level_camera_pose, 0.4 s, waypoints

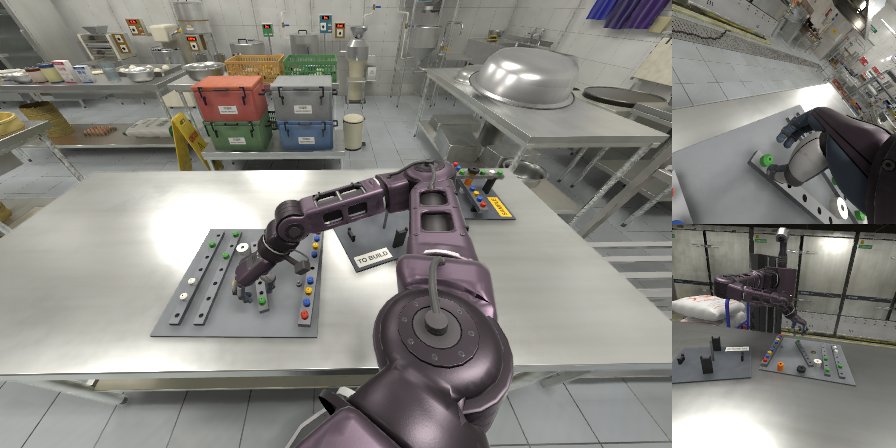R -173 464 255, -4 100 -2, -92 -5 -40, 31, tips 12 18 104, 20 61 105, 5 62 105, -8 34 52, -18 33 47. Base. Head -52 44. Camera 535, 0 70 72, 100 0 0
R457616314496600498408495460031t500500500i500500500m500500500r500500500l500500500 B500500500 E500500

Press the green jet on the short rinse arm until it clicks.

R457615314496600498408496460034t508488501i498495501m498492500r500498498l500498499
